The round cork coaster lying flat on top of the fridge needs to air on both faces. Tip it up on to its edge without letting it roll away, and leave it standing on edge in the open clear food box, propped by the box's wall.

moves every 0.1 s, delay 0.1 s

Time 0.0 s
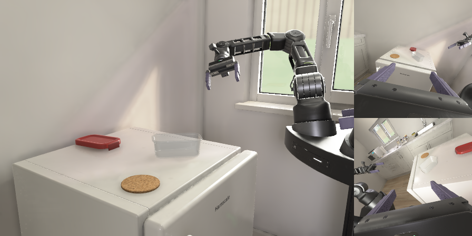C513 R545536551489548413409531529110e636494612 L591540413418527550552504585110e700484433

hold
L492501501500498499500
L479503503500496497500
L465506505500494496500
L454507506501491495500
L450508507501490494500
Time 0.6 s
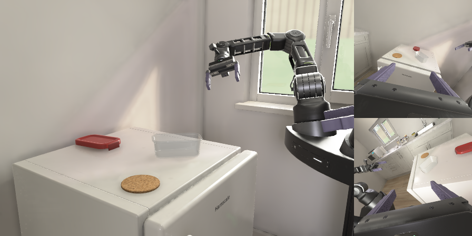C513 R545536551489548413409531529110e636494612 L576542416415532542545500589110e695481429

L449509507500489493500
L449508507500489493500
L449508507500489494500e471494475
L450509507500489494500
L450509507500489494500
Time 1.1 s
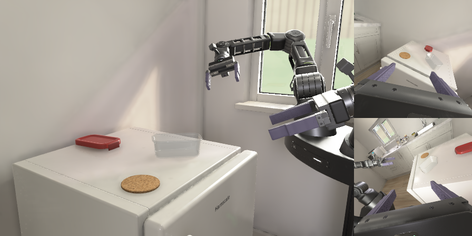C513 R545536551489548413409531529110e636494612 L548547420414543526527495596110e678476418

L453508506500490495500
L459508506500491495500
L462507505500491494500
L458508505500490494500
L452510505500489494500
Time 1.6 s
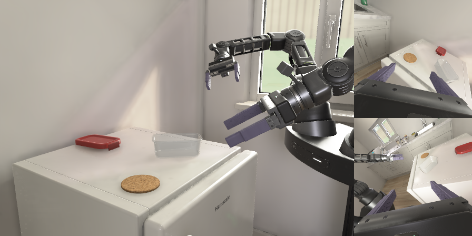C513 R545536551489548413409531529110e636494612 L523553424416553511509493599110e650468420

L450511505500488493500
L450511505500488493500
L451512504500487493500
L451514503500486492500
L453515503500486492500
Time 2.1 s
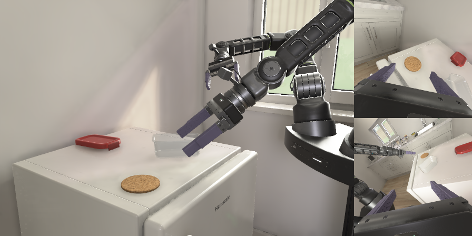C513 R545536551489548413409531529110e636494612 L496560428425566493484493598110e618469439

L455518502500485491500e449525519
L461520502500484491500e453530512
L468521499500484491500e458533509
L478518498501486492500e466531506
L487516497501489494500e474526503
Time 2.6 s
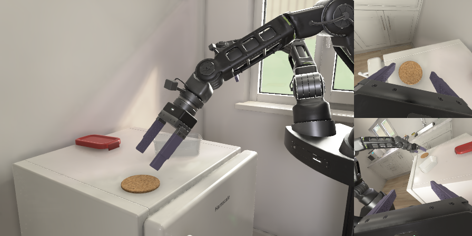C513 R544536551489548413409531529110e636494612 L476572429443578474456498590110e593485446

L493513497500492496500e482520503
L497509497500494497500
hold
L501500499500499500500
hold
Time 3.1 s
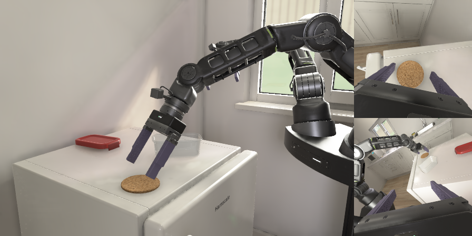C513 R545536551489548413409531528110e636494612 L474576428450581469448500585110e588491447

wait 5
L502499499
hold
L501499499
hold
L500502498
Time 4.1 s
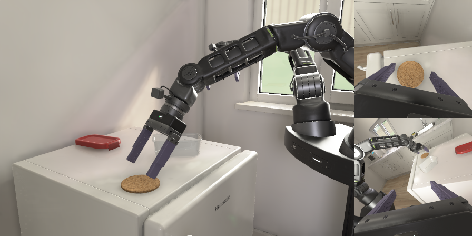C513 R545536551489548413409531528110e636494612 L474576428450581469448500585110e588491447

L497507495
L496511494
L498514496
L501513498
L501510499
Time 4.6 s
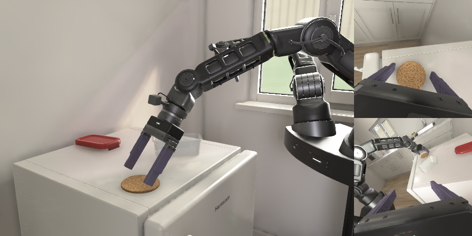C513 R545536551489548413409531528110e636494612 L473582426450581469448500585110e585495447

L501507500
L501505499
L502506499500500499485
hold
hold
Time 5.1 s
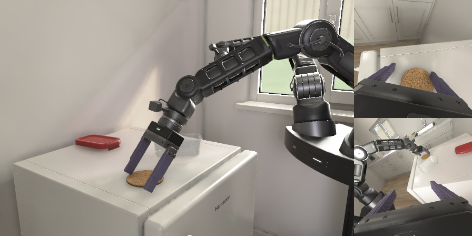C513 R545536551489548413409531528110e636494612 L473584427449581470448499585109e585495447

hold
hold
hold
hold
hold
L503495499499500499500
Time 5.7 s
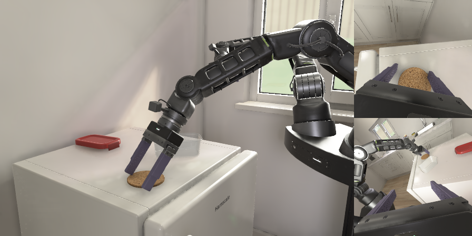C513 R545536551489548413409531528110e636494612 L472584427449581471448498585095e585495447

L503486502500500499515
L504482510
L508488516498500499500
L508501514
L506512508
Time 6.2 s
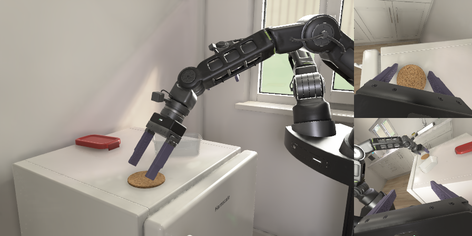C513 R545536551489548413409531528110e636494612 L475579432450581469448500585101e587492449

L504515502
L502510501
L501506500
L501504499
hold
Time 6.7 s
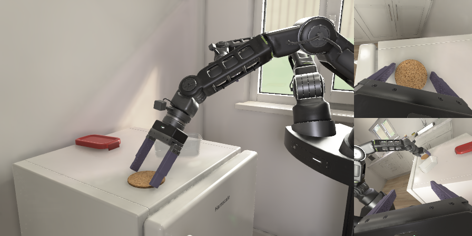C513 R545536551489548413409531528110e636494612 L476585433450581469448500585110e586493450

hold
L501500499500500500485
hold
hold
hold
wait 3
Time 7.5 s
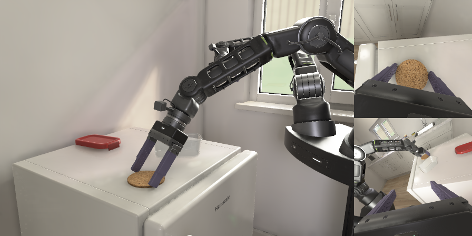C513 R545536551489548413409531528110e636494612 L476585433450581469448500585099e586493450

hold
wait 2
L502493501503498499500
L502486503507496497500
L503479507510494496500
L505476510512492496500e501500482
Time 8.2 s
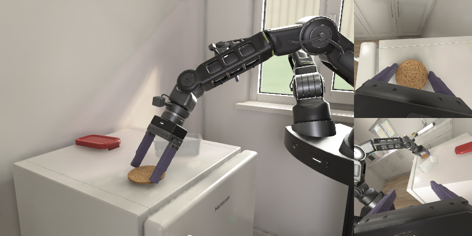C513 R545536551489548413409531528110e636494612 L476580435455585474443495582099e587493447

L507475515514491495500e500502480
L508475517515491495500e499505483
L509477521515491495500e498506487
L511479524515491494500e497508489
L511480526515490494500e496508491
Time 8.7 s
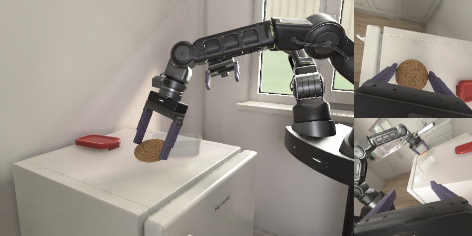C513 R545536551489548413409531528110e636494612 L481567446467594492428481567099e587495438

L511482526515490494500e496507495
L512484527515491494500e498504499
L513487529516491495500e499503497
L513488530515491495500e499503496
L512489529515491494500e498505494
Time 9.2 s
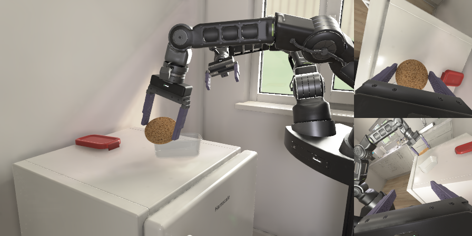C513 R545536551489548413409531528110e636494612 L487559462477596514415473546099e586496436

L512491528515490494500e499505492
L512494528515490494500e502504490
L511495527515491495500e501505486
L511497525515491495500e501507482
L510499522516491495500e501509480
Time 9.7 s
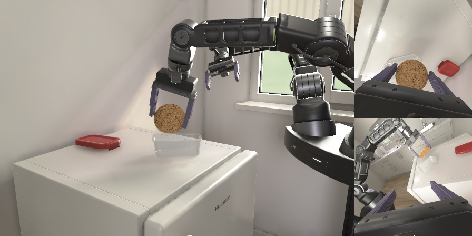C513 R545536551489548413409531528110e636494612 L493556477482592536406474521099e586498429

L509500520516491495500e502511479
L508502515514492495500e501512480
L506503511512493496500e501511483
L504503508509495497500e501511486
L503502505507496498500e500509489
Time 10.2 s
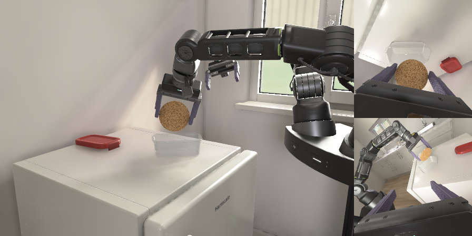C513 R545536551489548413409531528110e636494612 L496557486484582555402479501099e587504419

Le501505494
L502500500
hold
hold
L502506501504499500500e500508492
L502514503507499501500e500519483
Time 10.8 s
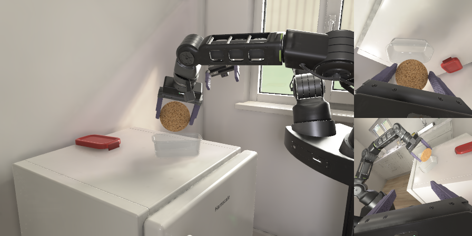C513 R545536551489548413409531528110e636494612 L497558486483580558402480499099e588506416

L501520504509499501500e499528480
L500523505510499501500e500533480
L500522506510498502500e500532482
L501518505508498501500e501526487
L501515503505499501500
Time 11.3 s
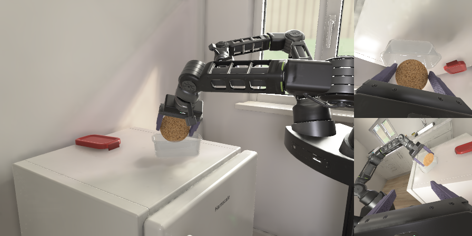C513 R545536551489548413409531528110e636494612 L497570489480569570402480492099e588522407

L501513502503500501500
L501509501
L501506500
L501503499
L501502499
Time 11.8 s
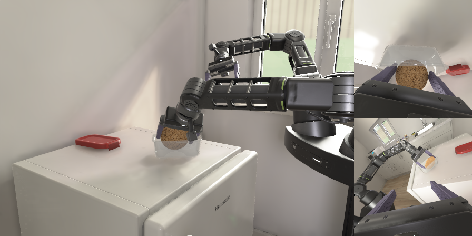C513 R545536551489548413409531528110e636494612 L497575490479566572403479491099e587526406

L501501499
hold
hold
L501500499500500500510
L501500499500500500505
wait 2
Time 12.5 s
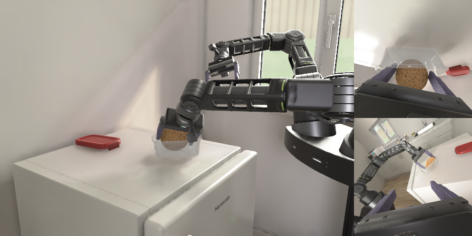C513 R545536551489548413409531528110e636494612 L497576490479566572403479491103e587526406

L502499499
L502497497
L503493493
L504489489
L505481486
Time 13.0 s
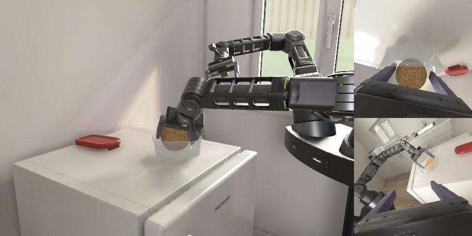C513 R545536551489548413409531528110e636494612 L497573487479566572403479491104e589525404

L507473483
L507466481500500500506e509490493
L506461482
L505462485
L504467491
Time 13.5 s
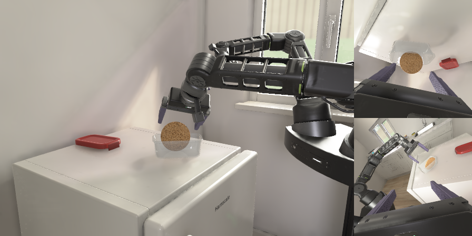C513 R545536551489548413409531528110e636494612 L500555478479566572403479491110e594518401

L503478495
hold
L501498500
hold
hold
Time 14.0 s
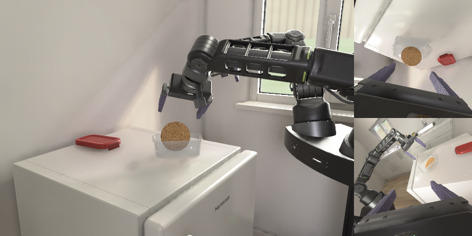C513 R545536551489548413409531528110e636494612 L500550477479566572403479491110e594515401

hold
hold
hold
hold
hold
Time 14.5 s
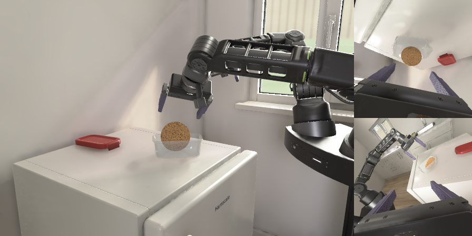C513 R545536551489548413409531528110e636494612 L500550477479566572403479491110e594515401

done
